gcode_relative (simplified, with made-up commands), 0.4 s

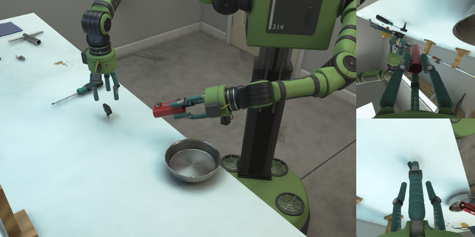R 379 -561 95, 0 1 -100, -64 77 1, 56. L 472 -328 123, -8 -94 -35, 67 20 -71, 27. Camera 1285 -219 712, -79 -10 -60, -13 99 0

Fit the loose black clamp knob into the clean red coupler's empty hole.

T1 G91 G1 X-0.5 Y-1.0 Z-6.6
T2 G91 G1 X-0.3 Y0.2 Z-0.2 A10.1 B38.4 C18.6 S0.0
